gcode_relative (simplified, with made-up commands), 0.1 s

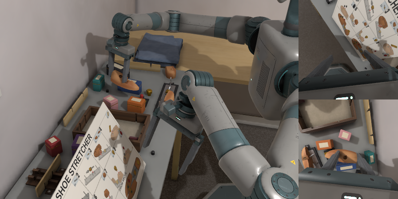R 669 -284 135, 11 -1 -99, 79 -61 9, 70. L 501 315 200, 30 5 -95, 75 -63 20, 128. Base. Camera 587 1065 905, -4 -83 -55, -100 4 2

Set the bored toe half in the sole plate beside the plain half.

T1 G91 G1 X-14.3 Y1.6 Z0.1 A0.7 B-0.5 C-6.0 S59.8
